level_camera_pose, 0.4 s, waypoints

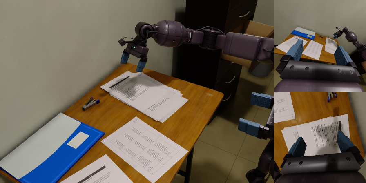R -41 750 1187, -35 86 -36, -72 0 70, 94. L 290 525 591, -84 7 54, 53 -15 84, 94. Camera 1674, -1 61 79, 100 2 0
R490688547465586464428500570094 L573631398416507554553485584094

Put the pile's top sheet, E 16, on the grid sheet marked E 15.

R490721548466587463427500568060
